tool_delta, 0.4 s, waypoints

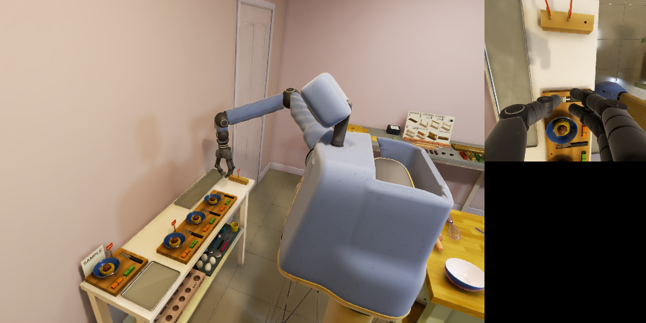R -72 844 1464, 7 100 -4, 88 -9 -47, 14, tips 0 -19 176, 15 17 178, -15 17 178. Base. Camera 994, 2 46 89, 100 -5 0

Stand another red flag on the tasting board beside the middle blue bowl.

R662503507500500502501t500501500i500500500m500499500
